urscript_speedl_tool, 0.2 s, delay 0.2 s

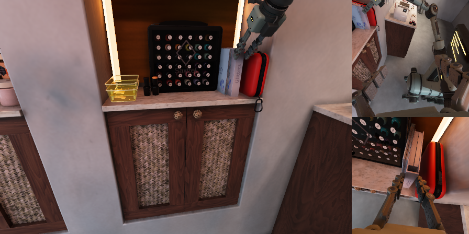R 240 29 648, -11 71 70, 99 0 16, 30. L -181 -113 234, 84 54 4, 32 -42 -85, 116. Camera 195, 0 39 92, 100 0 0

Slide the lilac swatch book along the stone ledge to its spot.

speedl(in_tool([-0.018, 0.000, -0.013, 0.00, 0.00, 0.00]), a=5) # right
rq_move(201) # right
speedl(in_tool([0.000, 0.000, 0.000, 0.00, 0.00, 0.00]), a=5) # left
rq_move(0) # left
